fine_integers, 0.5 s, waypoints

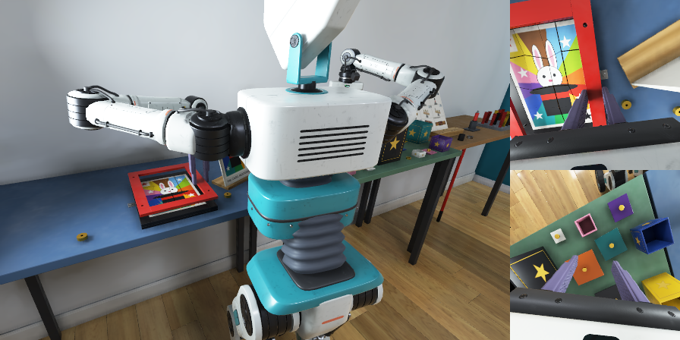R 450 -400 1029, 0 0 -100, 43 90 0, 74. L 356 227 881, 0 -1 -100, 16 -99 1, 31. Base. Camera -529 346 1323, 85 -31 -42, -33 -94 3
44985,-39980,102850,-6881,-30636,-45,7441,35619,22722,88062,31258,2536,8,3147,0,0,0

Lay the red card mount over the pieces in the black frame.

44980,-39990,102839,-6882,-30634,-47,7441,36176,22844,87836,31371,2408,107,1907,0,-1,0
